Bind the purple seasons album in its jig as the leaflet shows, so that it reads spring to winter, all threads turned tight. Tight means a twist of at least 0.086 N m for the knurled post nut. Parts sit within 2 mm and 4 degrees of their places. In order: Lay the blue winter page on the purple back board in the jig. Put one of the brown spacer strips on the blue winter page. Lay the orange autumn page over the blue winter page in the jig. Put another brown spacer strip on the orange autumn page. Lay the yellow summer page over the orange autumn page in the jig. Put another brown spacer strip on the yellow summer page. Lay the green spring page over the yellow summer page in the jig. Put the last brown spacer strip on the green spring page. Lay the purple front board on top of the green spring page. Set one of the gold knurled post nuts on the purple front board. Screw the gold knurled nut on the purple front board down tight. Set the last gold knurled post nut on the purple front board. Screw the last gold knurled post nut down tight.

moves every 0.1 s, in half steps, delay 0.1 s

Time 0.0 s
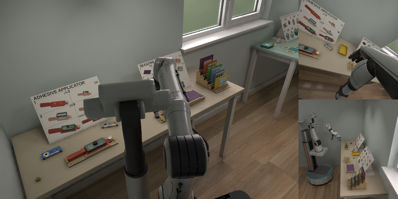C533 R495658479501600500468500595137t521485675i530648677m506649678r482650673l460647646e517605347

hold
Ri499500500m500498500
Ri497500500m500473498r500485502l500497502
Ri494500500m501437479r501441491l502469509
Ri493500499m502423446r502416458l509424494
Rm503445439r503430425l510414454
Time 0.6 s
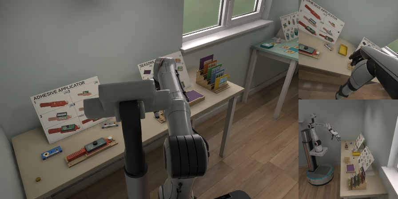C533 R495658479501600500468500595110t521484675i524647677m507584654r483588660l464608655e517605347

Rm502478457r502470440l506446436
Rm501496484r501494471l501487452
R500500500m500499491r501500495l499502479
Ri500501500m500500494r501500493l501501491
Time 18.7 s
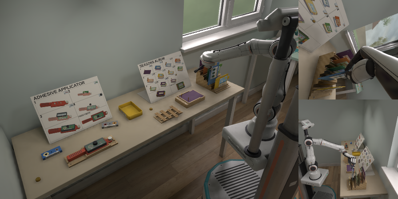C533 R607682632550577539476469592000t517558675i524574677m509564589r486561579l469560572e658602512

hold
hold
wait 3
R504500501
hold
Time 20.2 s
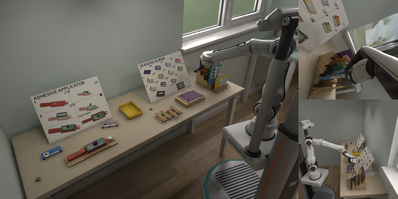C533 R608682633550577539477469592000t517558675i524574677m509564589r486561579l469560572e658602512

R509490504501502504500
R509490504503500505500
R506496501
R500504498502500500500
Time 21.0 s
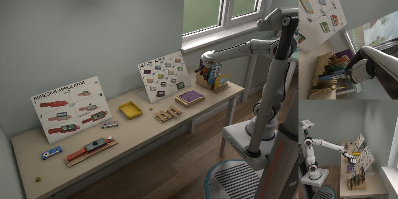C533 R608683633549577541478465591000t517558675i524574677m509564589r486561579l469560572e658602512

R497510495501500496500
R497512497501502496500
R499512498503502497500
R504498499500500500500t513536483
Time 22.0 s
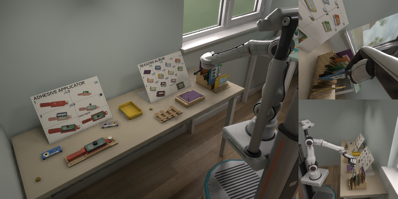C533 R608684633551575542477465591000t517559675i524574677m509564589r486561579l469560572e657602513

R500490498
R499488498497500503500
R499490498
R500494498
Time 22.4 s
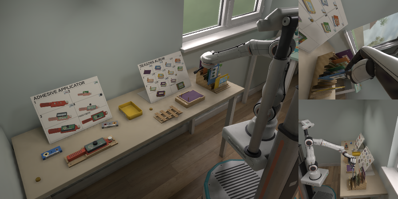C533 R607682633550576541478466591000t517559675i524574677m509564589r486561579l469560572e658602512

R500496498500498502500
hold
R502498499500500500500t514536482
hold
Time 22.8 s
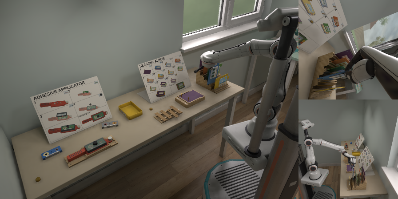C533 R607682632549577541477466591000t518559675i524574677m509564589r486561579l469560572e658602512

hold
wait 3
R504498501
R507496504
R509494504500500502500
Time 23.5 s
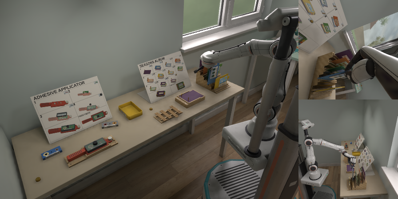C533 R607682633549577541477466591000t518559675i524574677m509564589r486561579l469560572e659602512

R509492504
R509492504
R506498501
R500506498502500499500
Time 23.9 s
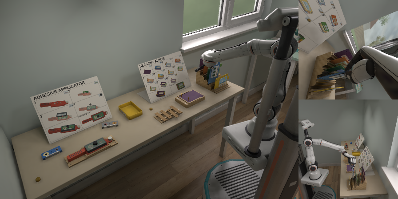C533 R609681634549577541478466591000t518559675i524574677m509564589r486561579l469560572e659602511

R497510495503500497500
R497510495503500497500
R497510497503500497500
R497510497501500496500
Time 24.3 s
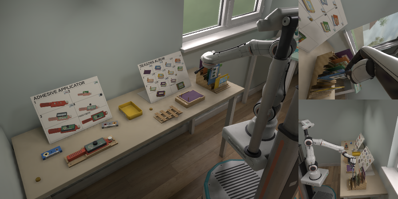C533 R608683633551575542477465591000t518559675i524574677m509564589r486561579l469560572e658602512

R497510497501502496500
R499510496503502497500
R502498500500500500500
R506498501
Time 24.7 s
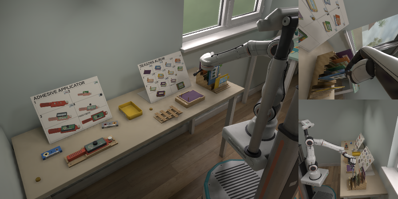C533 R607684633552574543477464590000t518559675i524574677m509564589r486561579l469560572e657602514

hold
Rt515536483
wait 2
R500496498
R499492498
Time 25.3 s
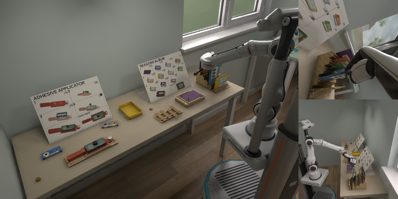C533 R608684633552574542477465591000t518558675i524574677m509564589r486561579l469560572e657602513

R497490497
R497492497
R499494496
hold
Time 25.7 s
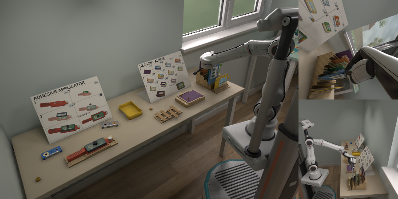C533 R607682632552574542477464591000t518558675i524574677m509564589r486561579l469560572e657602513

hold
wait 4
R502498500
R505494503498498501500
R509492506497498503500
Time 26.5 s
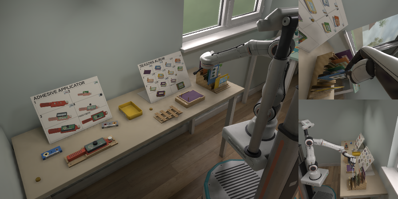C533 R607682632552575542476465591000t518558675i524574677m509564589r486561579l469560572e658602513

R512492509497498505500
R510494509
R511494507497498503500
R506498501
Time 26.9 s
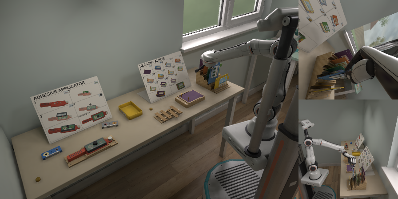C533 R609681634549577541476467591000t518558675i524574677m509564589r486561579l469560572e659602511

R500504498502500500500
R497510497503500497500
R497512495503500497500t516536482i507467483
R497510495503500497500
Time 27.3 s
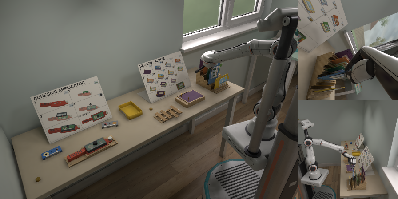C533 R608683634550576542476466591000t518558675i524574677m509564589r486561579l469560572e658602512

R497510495503500497500
R499510498
R499510498501500496500
R502498500500500500500
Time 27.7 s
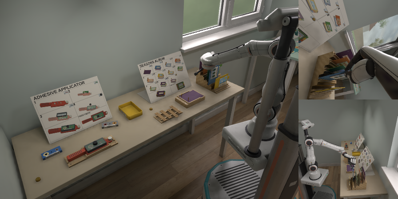C533 R607684633552574544475465590000t518559675i524574677m509564589r486561579l469560572e657602513

R506498501
hold
hold
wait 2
R500496498498500500500
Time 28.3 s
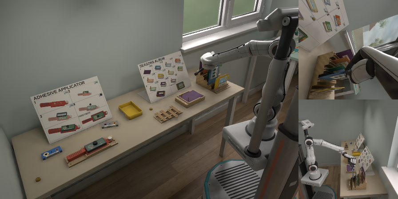C533 R608684633551574543475465590000t518559675i524574677m509564589r486561579l469560572e658602513

R499492498
R499490498498498500500
R499492496
hold
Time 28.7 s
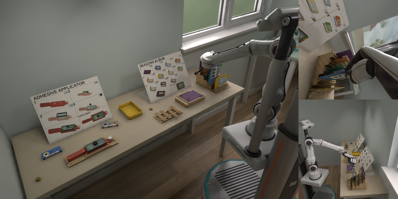C533 R607682633551574543474466590000t518558675i524574677m509564589r486561579l469560572e658602512

R500496498
R500498498498500500500
hold
hold
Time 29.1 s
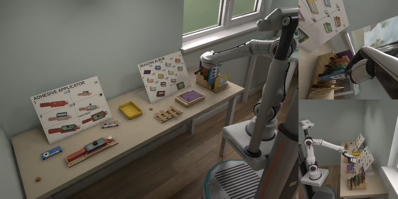C533 R607682632551575542474467591000t518558675i524574677m509564589r486561579l469560572e658602512

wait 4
R504496501500500502500
R507494504499500504500
R509490506499500506500
R509490506499500506500
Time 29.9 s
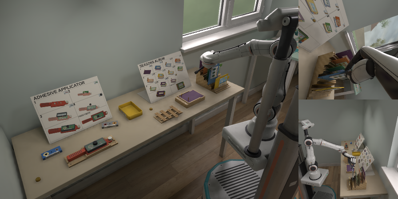C533 R608682633550576542474467591000t518558675i524574677m509564589r486561579l469560572e659602511

R509490504497500505500
R508494502
R504500501500500500500
R499508498502500499500
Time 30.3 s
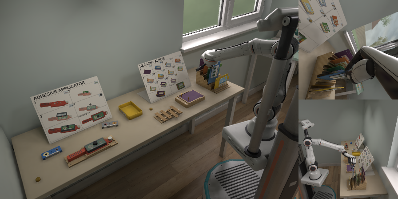C533 R609681634548578540475468592000t518558675i524574677m509564589r486561579l469560572e660602511

R497510495503500497500
R497510495503500497500
R499510498503500497500
R499510498
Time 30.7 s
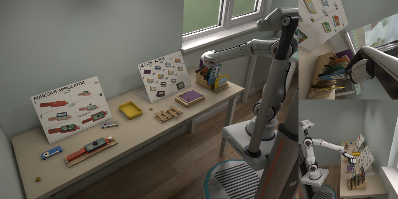C533 R608683633550576542475467591000t518559675i524574677m509564589r486561579l469560572e659602512

R497510495503500497500
R497510495
R502498500500500500500
hold
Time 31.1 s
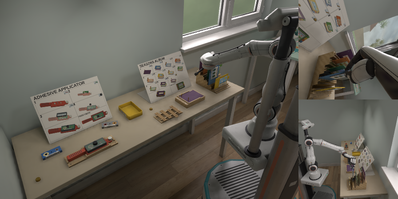C533 R607684633551574543474465590000t518559675i524574677m509564589r486561579l469560572e658602512

hold
hold
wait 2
R502496499
R500492498
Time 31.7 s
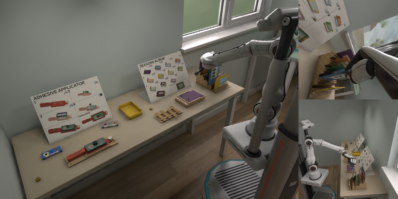C533 R608684633551575543474466590000t518559675i524574677m509564589r486561579l469560572e658602512

R499492498498498501500
R499494498
R500494498
hold
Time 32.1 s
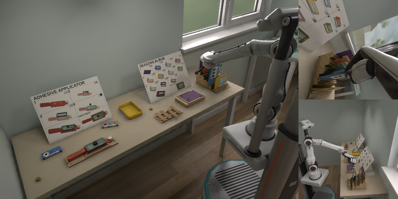C533 R607682632550575542473467591000t518558675i524574677m509564589r486561579l469560572e659602512

R500498498
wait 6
R504496501
R508492502
R510490502499500504500
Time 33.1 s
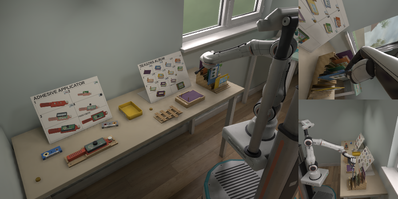C533 R607682633550575542473467591000t518558675i524574677m509564589r486561579l469560572e659602511

R510490502
R510490502499500504500
R506498501501500502500
R500506498502500499500
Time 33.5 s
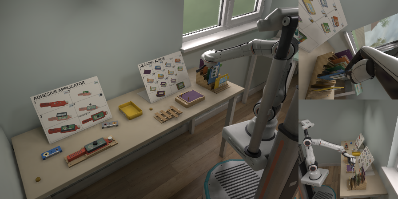C533 R609680633548577542475467591000t518558675i524574677m509564589r486561579l469560572e661602510

R497510497503500497500
R497510497503500497500
R497510495
R497510495501500496500
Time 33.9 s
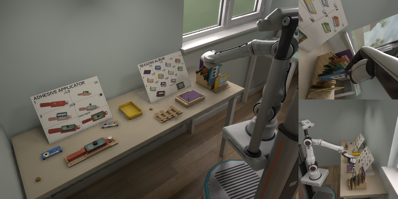C533 R608683633550575543474466590000t518558675i524574677m509564589r486561579l469560572e659602511

R499510498503500497500
R499510498503500497500
R499510496
R504498501500500502500
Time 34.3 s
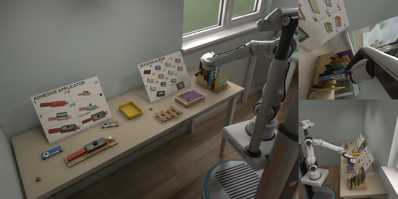C533 R607684632551573545473464589000t518559675i524574677m509564589r486561579l469560572e658602512

R506498501498500501500
Rt517537482i507467483
hold
hold
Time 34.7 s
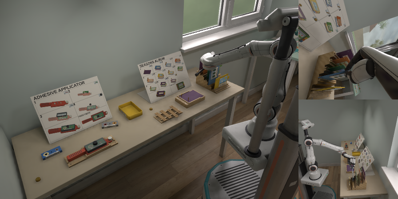C533 R608684632551574544473465590000t518559675i524574677m509564589r486561579l469560572e659602512

hold
R504498501
R505494503497502503500
R509490506497502505500
R511490505496502507500
R510492502497500505500
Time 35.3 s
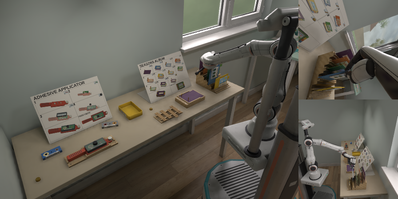C533 R609683633550576542475466591000t518559675i524574677m509564589r486561579l469560572e660602511

R508496502497500503500
hold
R504500499500500502500
R502500499
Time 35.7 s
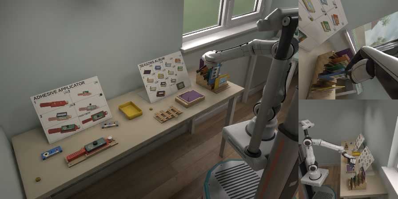C533 R610683633548578541475467591000t518559675i524574677m509564589r486561579l469560572e660602510

R502502499
hold
R502502499
R502502500
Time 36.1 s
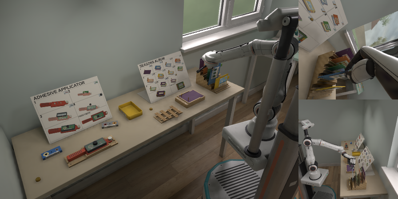C533 R610683633548578541475467591000t518559675i524574677m509564589r486561579l469560572e661602510

hold
hold
hold
R500500498
R497504495503500497500
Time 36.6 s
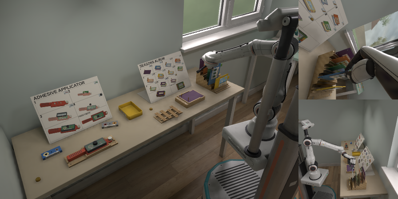C533 R610683633548578541475467591000t518559675i524574677m509564589r486561579l469560572e660602510

R495508495503500495500
R493508494503500495500
R493508494505500495500
R493506494505500495500
